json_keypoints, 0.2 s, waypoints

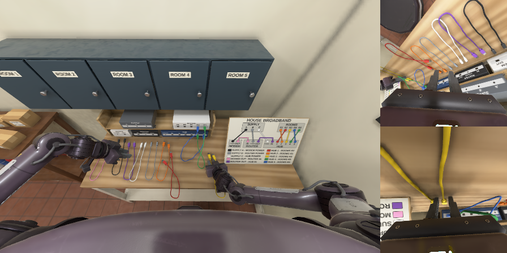R 435 -131 17, 73 12 -67, -16 99 0, 23. L 411 316 183, 32 -33 -89, 71 70 0, 24. Base. Head 0 52. Camera 129 1 769, 61 0 -79, 0 -100 0
{"right": {"points": [347.3, -144.6, 98.0, 438.6, -152.1, 17.4, 431.8, -109.5, 17.3]}, "left": {"points": [373.2, 355.8, 290.2, 426.9, 331.7, 183.4, 395.8, 301.2, 183.5]}, "base": [0.0, 0.0, 0.000], "head": [-0.001, 0.907]}

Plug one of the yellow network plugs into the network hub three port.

{"right": {"points": [362.2, -139.7, 97.8, 453.6, -147.1, 17.4, 446.8, -104.6, 17.3]}, "left": {"points": [372.6, 355.7, 290.8, 426.3, 331.7, 184.0, 395.2, 301.1, 184.1]}, "base": [-0.3, -0.3, 0.000], "head": [0.008, 0.910]}
